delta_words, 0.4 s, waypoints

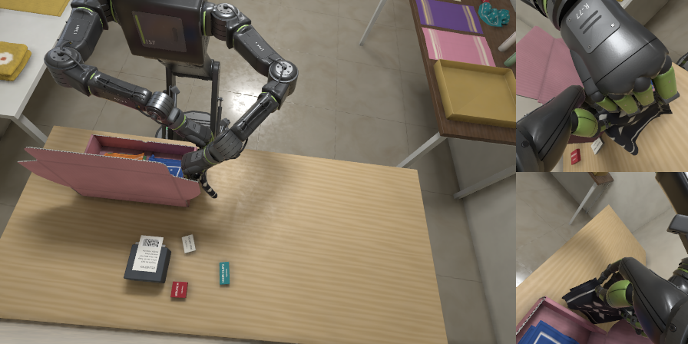R -114 878 498, -2 99 -13, 100 1 -6, 0, tips 19 49 121, 21 68 124, 4 46 126, -13 53 122, -27 55 110. L -120 881 400, 0 99 -12, 100 -1 -6, 0, tips 17 -38 125, 21 -54 126, 4 -49 126, -13 -47 122, -28 -49 110. Base. Camera 1082, 9 90 42, 100 -10 0

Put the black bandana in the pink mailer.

R left 103 down 52 away 9 ccw 1 tipright 9t497499500i500499500m500498499r500500500 L left 102 down 50 away 9 tipnear 1 ccw 1 tipright 9t499488496i499506497m501505497r500500500l500500500 B500500500
